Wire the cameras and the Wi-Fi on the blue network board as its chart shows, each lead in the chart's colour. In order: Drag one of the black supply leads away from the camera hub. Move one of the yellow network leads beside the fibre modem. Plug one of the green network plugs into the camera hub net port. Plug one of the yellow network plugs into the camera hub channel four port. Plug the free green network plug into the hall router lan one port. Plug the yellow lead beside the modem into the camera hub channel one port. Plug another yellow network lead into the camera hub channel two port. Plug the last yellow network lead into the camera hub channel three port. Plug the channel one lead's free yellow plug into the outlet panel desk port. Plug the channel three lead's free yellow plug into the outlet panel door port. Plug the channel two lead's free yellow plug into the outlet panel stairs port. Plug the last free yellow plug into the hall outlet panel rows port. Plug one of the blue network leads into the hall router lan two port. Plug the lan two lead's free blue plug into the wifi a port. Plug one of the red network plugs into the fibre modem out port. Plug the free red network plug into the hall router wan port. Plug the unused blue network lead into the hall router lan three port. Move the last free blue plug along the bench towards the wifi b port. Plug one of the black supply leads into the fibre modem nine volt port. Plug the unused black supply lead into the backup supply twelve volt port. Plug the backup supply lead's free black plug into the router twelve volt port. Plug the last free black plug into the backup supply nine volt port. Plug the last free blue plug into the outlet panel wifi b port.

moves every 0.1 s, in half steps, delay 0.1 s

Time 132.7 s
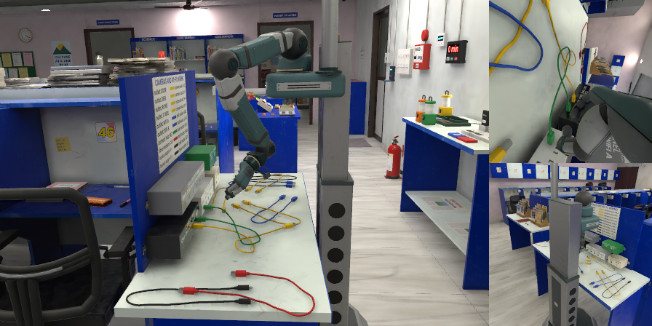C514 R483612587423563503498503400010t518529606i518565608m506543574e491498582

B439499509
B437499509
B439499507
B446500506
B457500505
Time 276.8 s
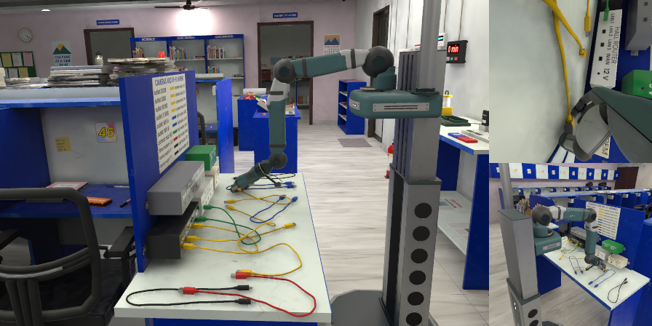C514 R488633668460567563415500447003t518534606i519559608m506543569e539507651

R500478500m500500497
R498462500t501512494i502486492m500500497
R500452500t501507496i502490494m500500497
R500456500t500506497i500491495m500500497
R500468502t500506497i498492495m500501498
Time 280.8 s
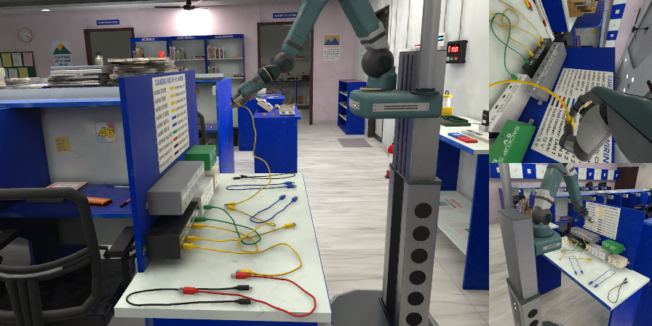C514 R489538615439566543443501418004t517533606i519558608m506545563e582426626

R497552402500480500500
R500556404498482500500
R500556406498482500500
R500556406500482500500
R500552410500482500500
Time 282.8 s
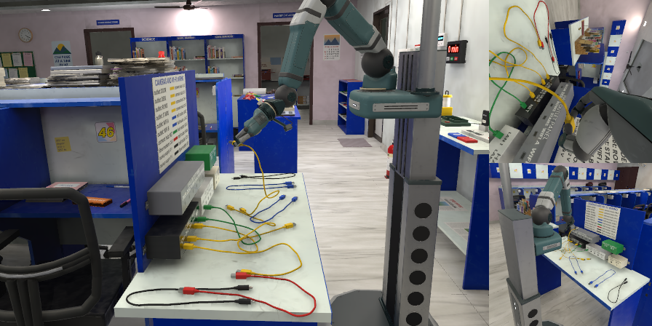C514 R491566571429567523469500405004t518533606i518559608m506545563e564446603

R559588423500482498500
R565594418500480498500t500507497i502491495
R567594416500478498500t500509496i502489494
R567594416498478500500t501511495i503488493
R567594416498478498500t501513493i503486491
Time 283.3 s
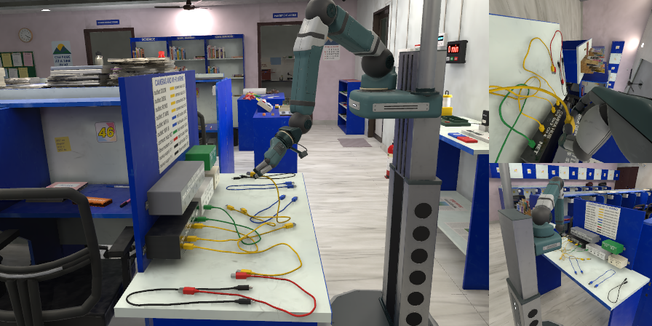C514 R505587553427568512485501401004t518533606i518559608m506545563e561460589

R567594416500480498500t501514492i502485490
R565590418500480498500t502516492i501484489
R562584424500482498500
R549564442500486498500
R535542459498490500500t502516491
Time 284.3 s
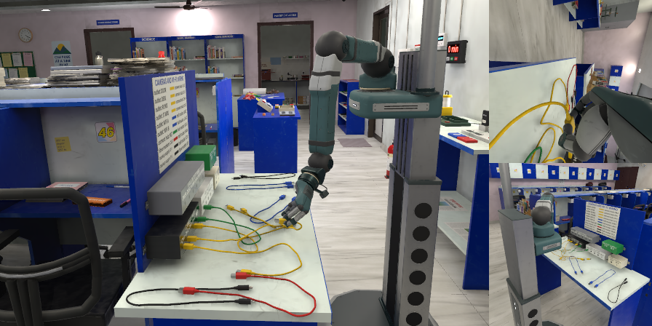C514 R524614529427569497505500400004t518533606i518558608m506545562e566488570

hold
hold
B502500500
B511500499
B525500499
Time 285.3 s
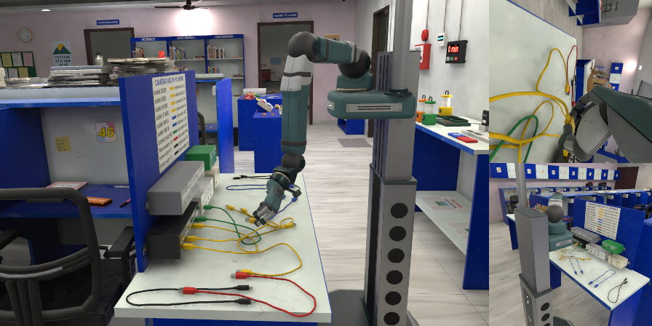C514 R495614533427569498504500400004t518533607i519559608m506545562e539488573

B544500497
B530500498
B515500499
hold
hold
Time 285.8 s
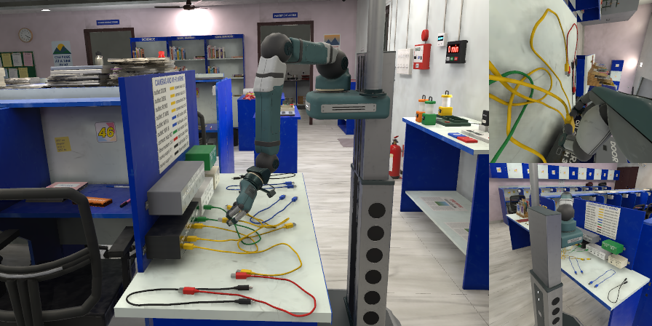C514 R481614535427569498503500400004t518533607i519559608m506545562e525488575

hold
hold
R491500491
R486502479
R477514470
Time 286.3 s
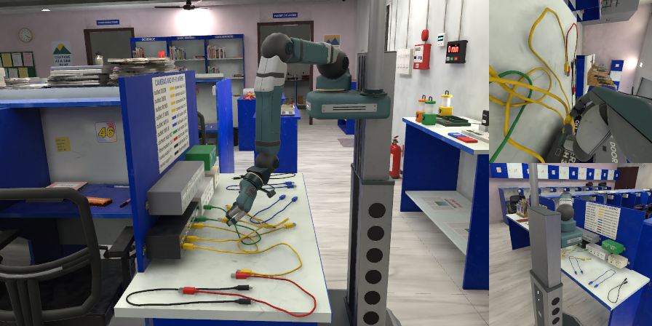C514 R480614534427569498503500400004t518533607i519559608m506545562e525488575

R469526469
R466534479500502500500t501508496m500500501
R467532489500504500500t501509495i501489493
R474520497t501511494i502488492
R480508500500504500500t501513493i503486491
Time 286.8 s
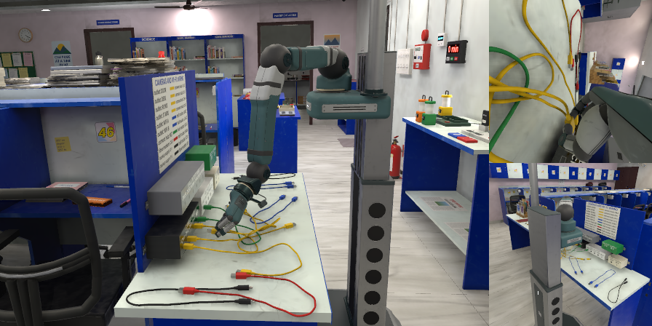C514 R472622528427569499501501400004t518533607i518559608m506545563e523498575

R490502501t501512494i503487492
Rt500507497i500491495m500500499
R500500500t501506497i501492495
Ri502492495
hold
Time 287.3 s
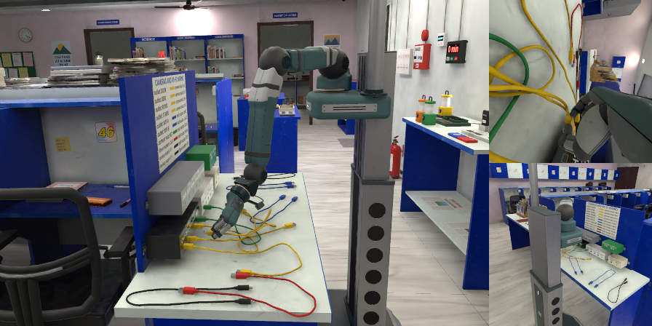C514 R470622528427569500500500400004t518533607i519559608m506545562e523498575

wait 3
R502500500500500500500
hold
hold
R500498500
hold
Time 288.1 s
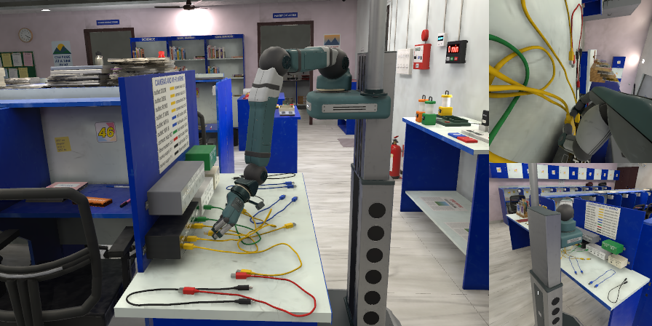C514 R470622528428569500501500400004t518533607i519559608m506545562e523498575

R498500500
R492502505500502498500
R487502509500504498500
R477504514500508496500
R472506519499510494500
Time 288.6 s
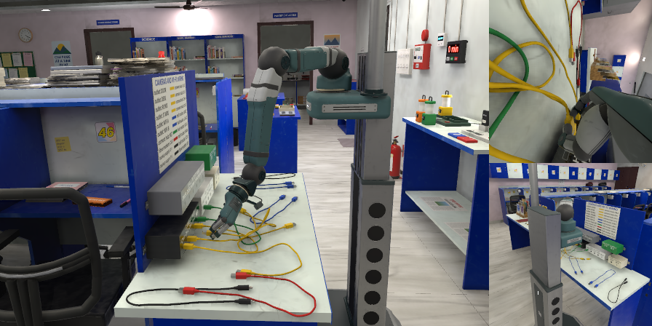C514 R468622530429570502498500400004t518533607i519559608m506545562e522498576

R468506519497512494500
R470504517497510494500
R475502513500508496500
R479500508
R484500504
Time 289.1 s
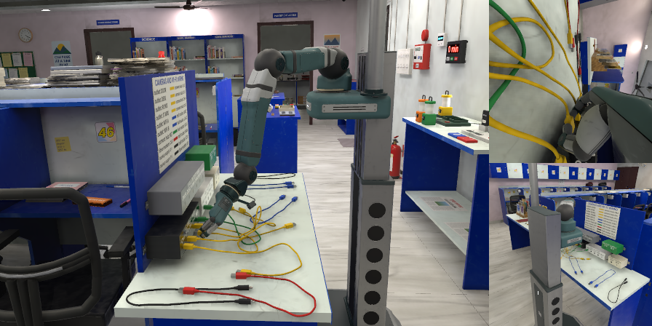C514 R461624534432573506490499400004t518533607i519559608m506545562e519500580

R486500503500502500500
R488498503
R488498503500502500500
R490498503
R492500503t499509496i501490495m500500501
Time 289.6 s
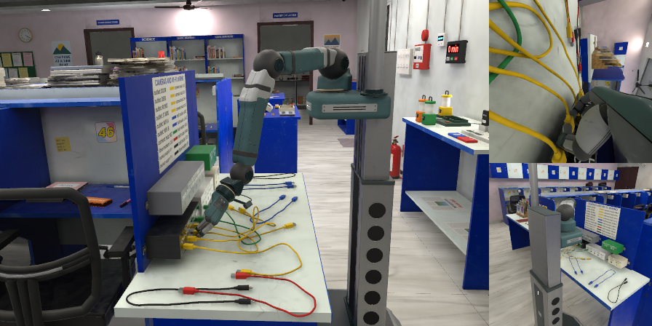C514 R458624534432573507489500401004t519533606i519559608m506545562e518500580

Rt499510495i501489494
R494500501t500512494i502487493
Rt501514493i503486491
Rt501515492i503484490
Rt500516492
hold
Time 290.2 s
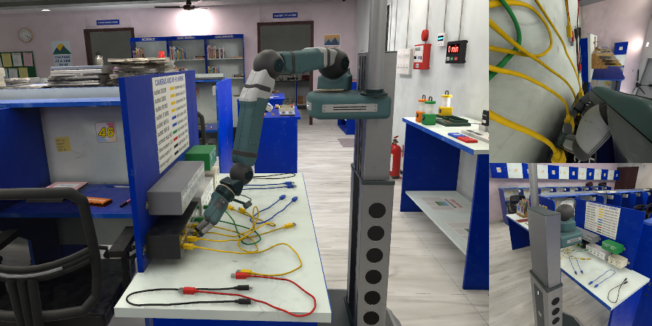C514 R458623534432573507489500401004t519533606i520558608m506545563e518500580

Rt500518490i502482488
R494500501t500519489i502481487
R492500501
R488500501500502500500i503481487
R482500502
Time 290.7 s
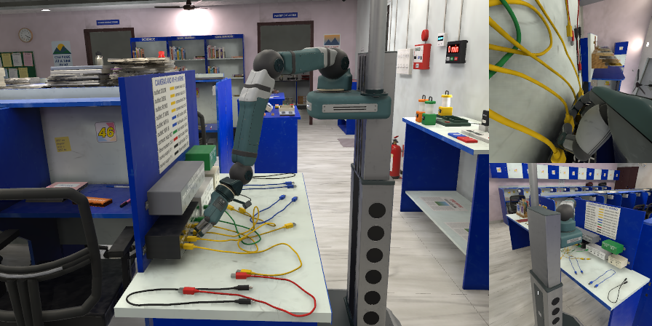C514 R458623534432573507489500401004t519533606i520558608m506545563e518500581

R478500502
R474498501498504500500
R470498501
R468500501
hold
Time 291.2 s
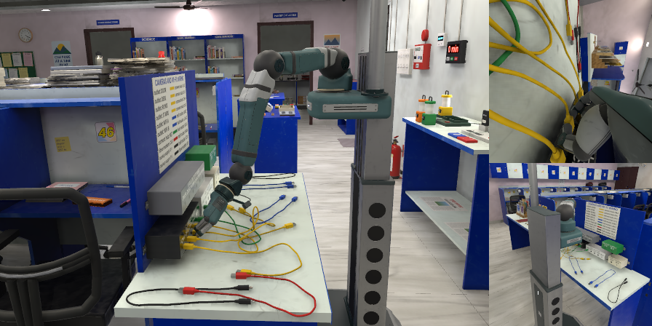C514 R457623534432573507489499401004t519533606i519558608m506545563e517501581

hold
hold
hold
hold
hold
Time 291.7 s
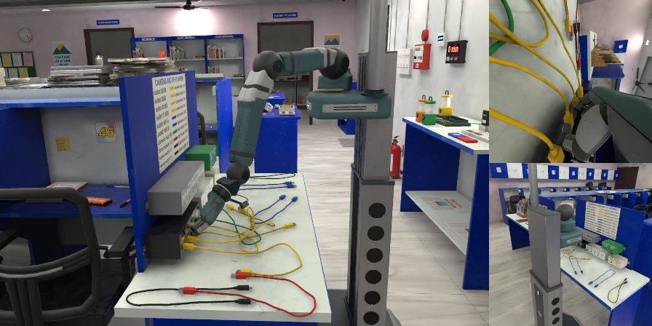C514 R455623534432573508488499401004t520533607i518558608m506545563e517501581

R488502503
hold
hold
hold
hold
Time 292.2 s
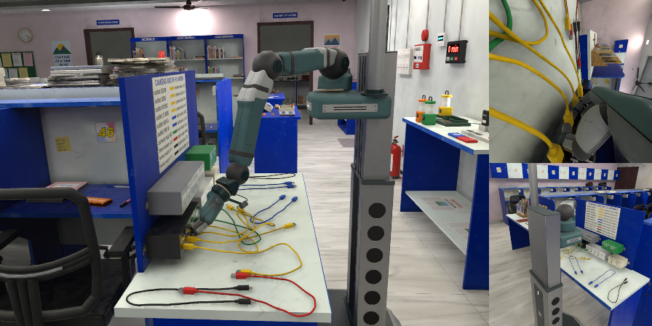C514 R455623535432573508487499401004t520533606i518559608m506545563e517501582

hold
R492502501
hold
hold
hold
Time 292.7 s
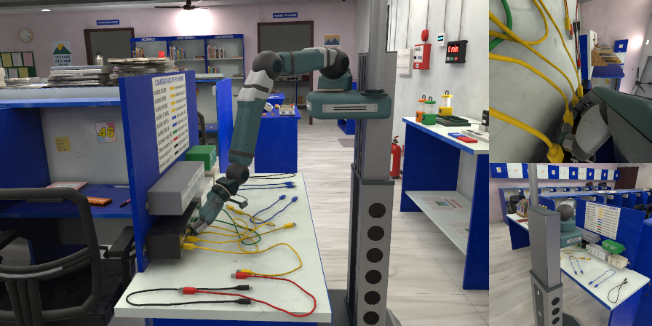C514 R455623535432573508487499401004t520533606i518559608m506545563e517501582

hold
R494502503t500510495i502490495
R496502502t500501500i500499500
R500502502t500498500i500502500
R504502502500498500500t500495502i500504500
R512502499502494504500i499503500
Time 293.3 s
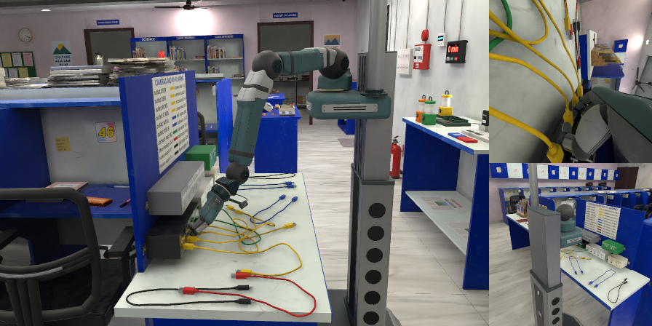C514 R455623535432573508487499401004t521534606i518560608m506545563e517501582

R520502498505490510500t499494502
R526500499505488512500t499494501
R524498499503490512500t500494500i500502500
R514500503503494508500t500494499
hold
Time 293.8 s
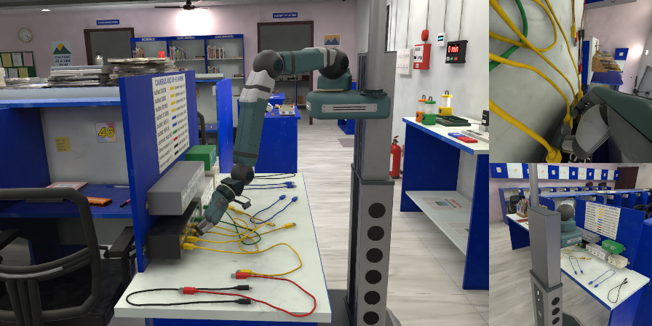C514 R458622534426567505495501400009t520530607i518563608m506545563e518500580

hold
Rt500495501
R502502504i500499500
Rt498499501i501495500m500498512
Rt497501501i500495500
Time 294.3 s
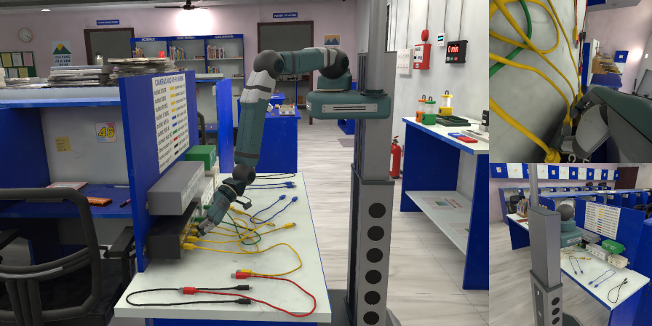C514 R458622534425566505495502400010t520530605i518563608m506545563e518500580

Rt498501501i501495500m500499509
Rt499502501i500501500
Rt500503501
Rt500502499i500496498
Rt501509495i502488494m500500497
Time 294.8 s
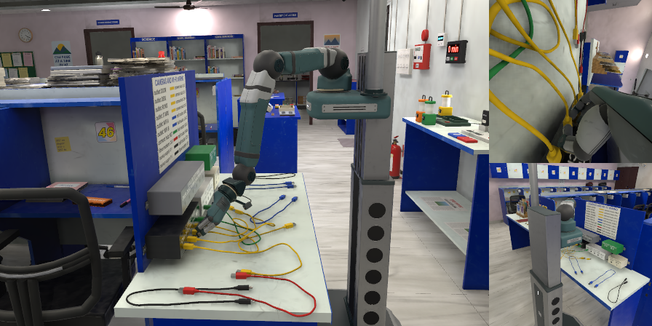C514 R459622535425566505495502400005t518533607i518561608m506543574e518501580

R502500498t502516491i504482489
Rt502518489i504481488m500500497
Rt502520489i504481488m500500497
Rm500500497
Ri504480487m500500497
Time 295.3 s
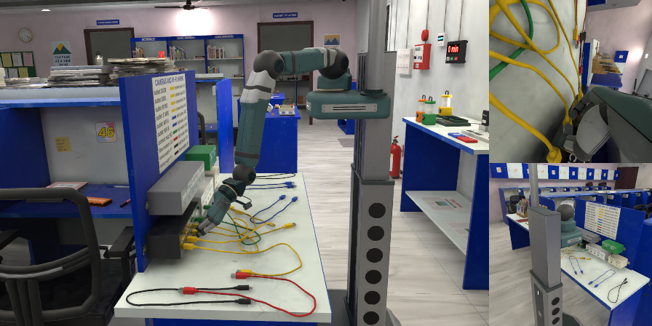C514 R459622534425566505495502400003t518533606i518559608m507543570e518501580

Rm500500497
hold
R496500500t502520488m500500497
R492502501
R488502503
R484500502500502500500m500501498
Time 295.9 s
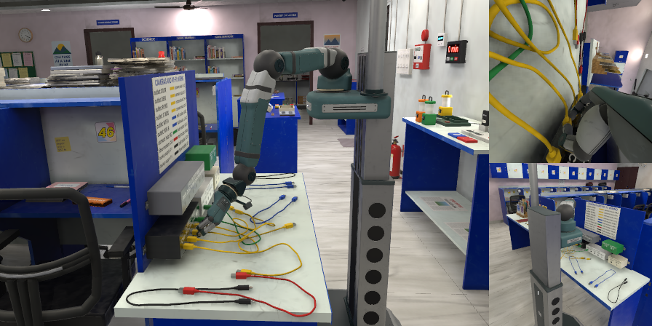C514 R459622534425566505495502400003t518533607i519558609m507544565e518501580

R480500502
R478502500
R478502500
R478500500498502500500
R482500500
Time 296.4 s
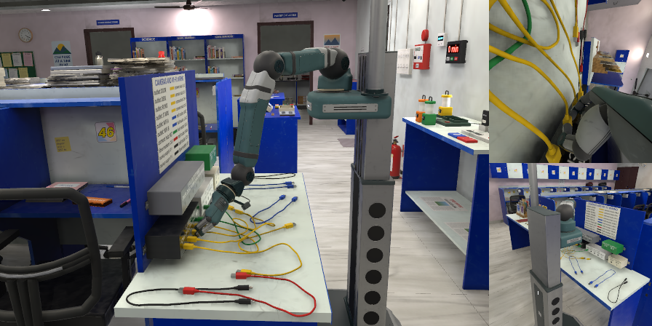C514 R456622535425566506494503400003t519533606i519558608m507545563e517501581

R486500501
hold
hold
hold
hold
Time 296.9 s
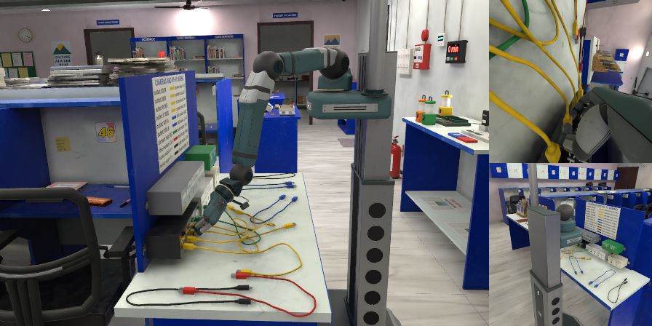C514 R456622535425566506494502400003t519533606i519558608m507545563e517501581

R492502501
R494502501
R498502500500500500500
R500502502
R500502502
R502502500500500500500
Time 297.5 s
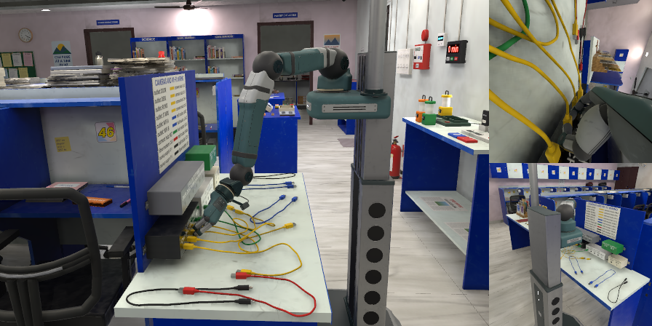C514 R456622535425566506494502400003t519533607i519558609m507545563e517501581

hold
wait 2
Rt500510495i502489494
Rt501500500i500499500
Rt500498500i499502500
Rt500495501i499505500
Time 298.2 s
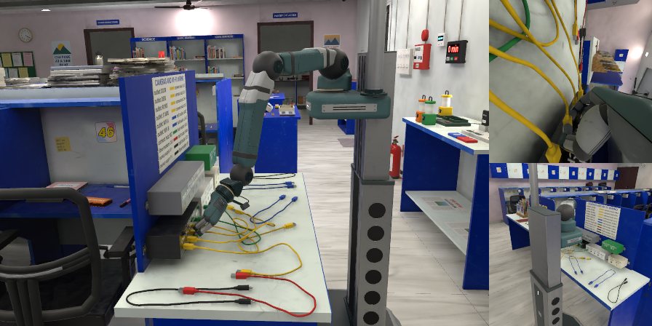C514 R456622535425566506494502400004t519533607i519559609m507545563e518501581

Rt499493501i499508499m500499503
R498500502t499494501m500500506
Rt499494500i499506499m500499507
Rt499494500m500500506
R500498502t499493500m500500505
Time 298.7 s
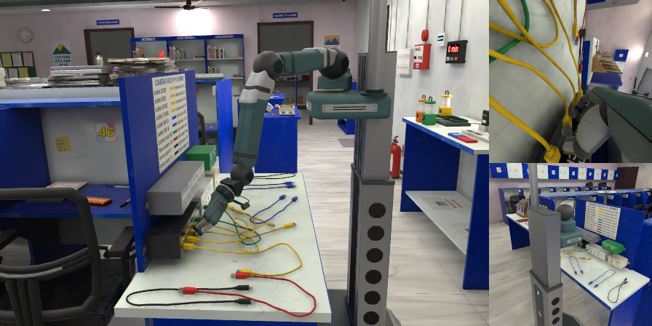C514 R457622534425566506494502400009t518530606i518564607m507544569e518501581

R506490501
R520480500500498500500m500500502
R534466496500494502500t501500500i500499500
R544460495500494502500t501505500i500498500
R550462495500494500500
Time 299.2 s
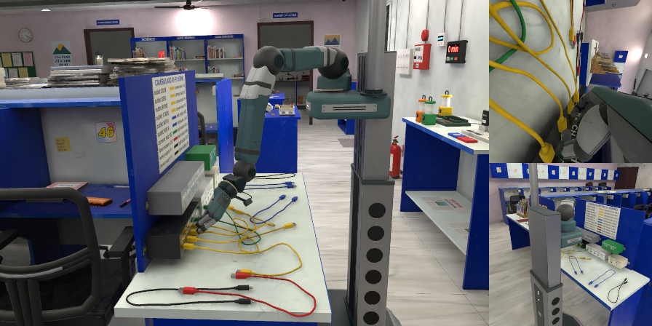C514 R461617534425566504497502400016t517524606i517567607m507544574e519494579

R544470495500494500500
R532478497500496500500t500502500
R520488498500498500500
hold
hold
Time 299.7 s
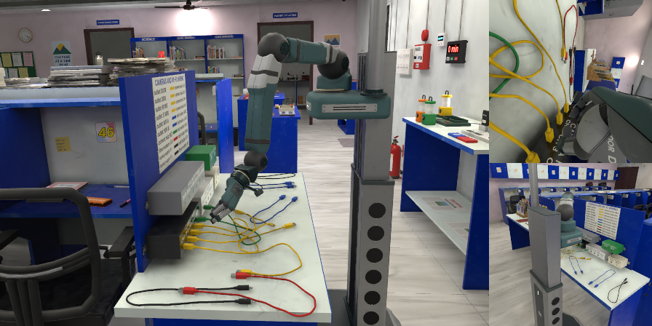C514 R470611533425566501501502400011t517529606i517566607m507543574e522487577

hold
hold
R515500486500498498500t499495500i499504500
R533500470500494496500
R560500443499488492500
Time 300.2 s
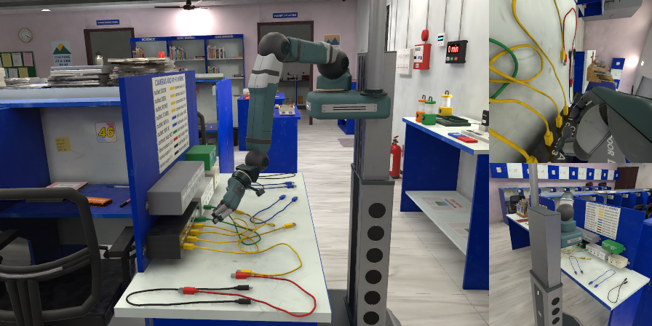C514 R473611531426567499503502400015t517526606i517568607m507544574e524487576

R582498423499486488500t500498500
R599498407499484486500
R604500401501482486500
R606510400501482486500
R606520402501484486500
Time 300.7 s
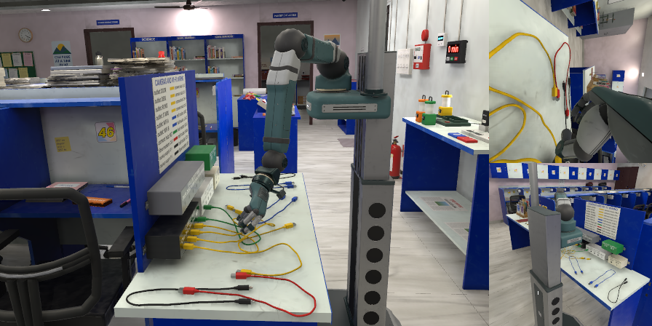C514 R494612510434574490516501401018t517524606i517570607m507544574e534486567

R599540409501486486500
R588552420503488488500
R568550441501490492500
R546536461499494494500
R526520481
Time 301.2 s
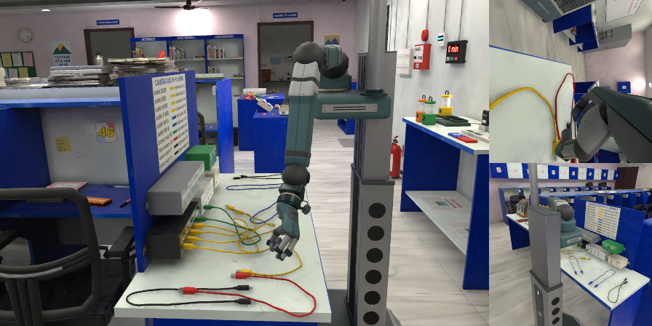C514 R516623490443581484526500404018t517524606i517570607m507544574e549498558

hold
R504500500500498500500
hold
hold
R506512497t501505500i501495500
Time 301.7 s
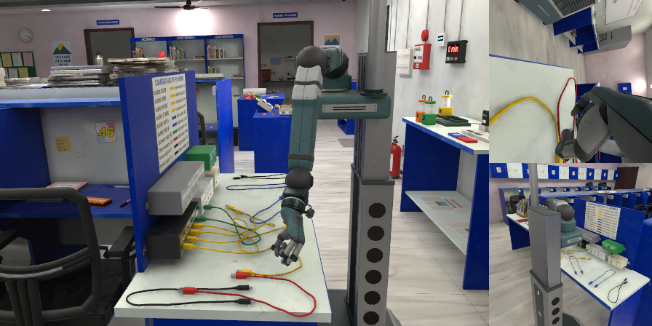C514 R517624489443581484527500404018t517524606i517570607m507544574e549499558

R510524495500498500500
R512536495i501495500
R512542495500498500500t500502500i500497500
R508536497
R504524500t500502500
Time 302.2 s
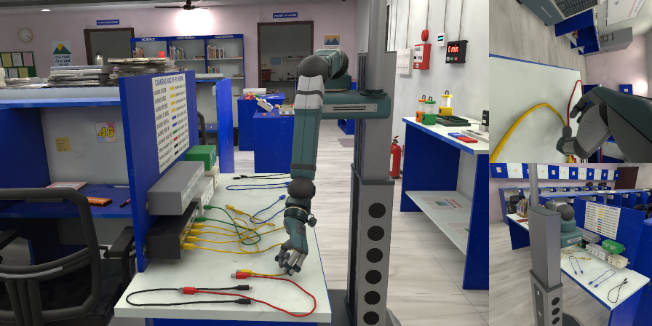C514 R519633488444581483529500404009t517529606i518563608m507544574e551508558

R500510500t500499500i500499500
Rt500503498i501495498m500500499
R500502500t500500499i500499500m500500501
Rt500503499i500497499m500500499
Rt500503501i500497501m500500501
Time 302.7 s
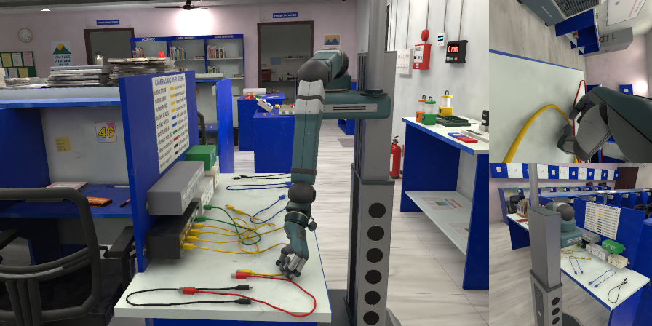C514 R519634488444581483529500404006t517531605i518560606m507543574e551509558

hold
Rt500503501i500496501
Rt500503501i500496501
R500502502t500503500i500496500
Rt500503500i500495500
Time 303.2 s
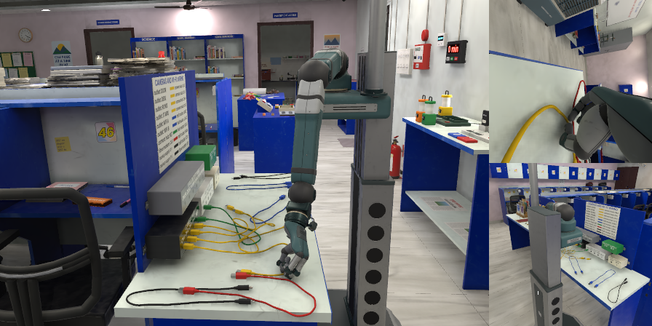C514 R519634488444581483529499404000t517536607i519556608m507543574e551509558

Rt501503500i501495500
Rt500503500
Rt500504500i500496500
Rt500504500i500496499
Rt500505500
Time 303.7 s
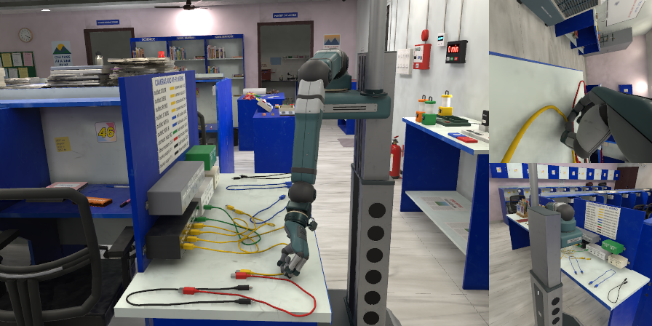C514 R520633488444581483529499404000t517539607i519552608m507543574e551509558

Rt501502498i501498498
Rt501505497i501495497m500500498
Rt501507496i501493496m500500497
Rt501507496m500500497
Rm500500497
Rm500500497
Rm500500497
Rm500500497
R498498502m500500497
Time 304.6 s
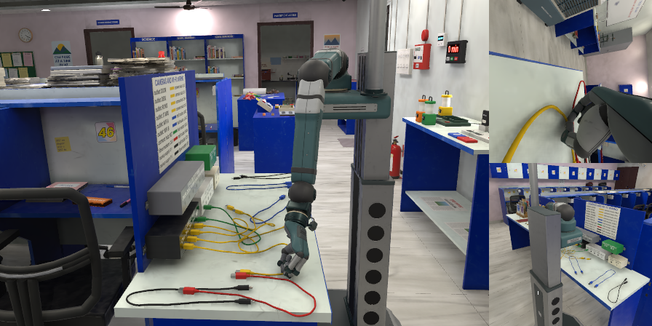C514 R519633488444581483529499404000t517539607i519552608m507544568e551509558

R498492502m500500497
R498480502m500500497
R498470504t501505497i501495497m500500497
R498468516500502500500t501504498i501496498m500501499
R494478537500504500500m499501501
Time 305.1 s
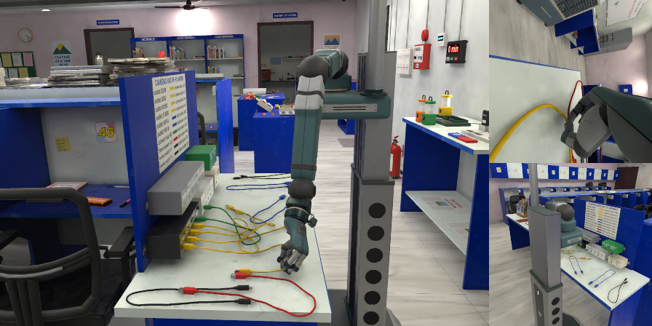C514 R519630488444581483528500404000t517539607i519552608m507544564e551505558

R488488562500506500500
R488496578500508500500m500500502
R504500574
R522502560500500500500t501505497
R546506537500494500500i501495497m500500499
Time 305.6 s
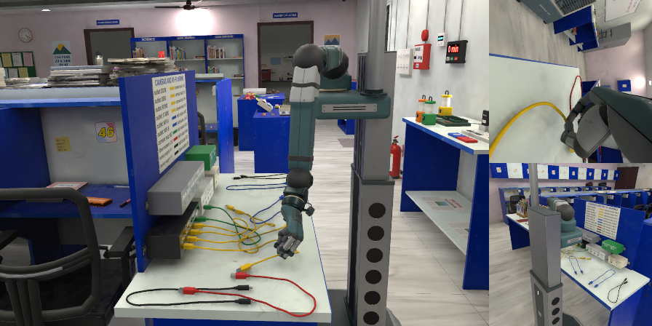C514 R519627504443581485524499403000t518539607i519552608m507544566e548496559

R560510518500490500500
R553518507500490500500t500504498i500496498
R536524500500492500500m500500501
R518524498
R506520499
